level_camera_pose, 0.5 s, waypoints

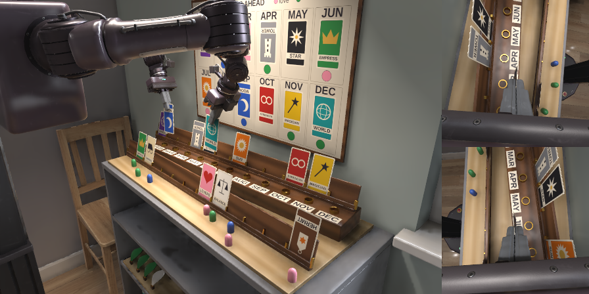R -35 302 1048, -38 86 34, 72 4 69, 0. L -216 302 1251, 27 87 -41, -72 -10 -68, 0. Base. Camera 1428, -1 36 93, 100 2 0
R491576512462586534572504569000 L446576563527587459428490432000 B500500500

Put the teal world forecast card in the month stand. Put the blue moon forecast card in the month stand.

R504578503466585541571494570000 L461578550536585461429497430000 B500499500
